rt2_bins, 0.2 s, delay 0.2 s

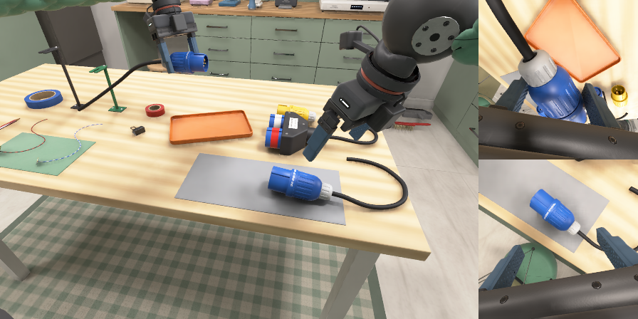R 546 19 972, 20 28 -94, 81 -59 0, 103. L 750 431 990, -16 -30 -94, 88 -47 0, 71. Camera 142 35 1220, 74 29 -61, 36 -93 0

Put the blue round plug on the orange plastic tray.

0 128 128 128 128 128 128 16 128 125 121 128 128 128 163
